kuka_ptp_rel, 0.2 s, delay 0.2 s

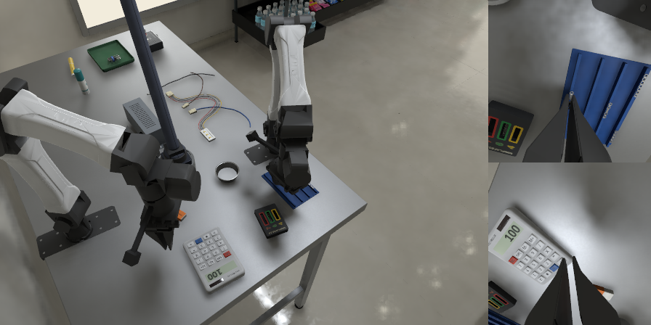R joints 50 -7 117 65 90 -96, 265 -124 98, 6 7 -100, -56 -82 -9, 8. L joints 26 -14 138 56 90 33, 188 211 31, 0 0 -100, -11 99 0, 4. Camera 670 -161 814, -56 32 -76, 49 87 0

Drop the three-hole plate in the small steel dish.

L: PTP_REL {A1 0.00, A2 0.00, A3 -0.13, A4 0.11, A5 0.00, A6 0.00}
L: GRIP(2.8)
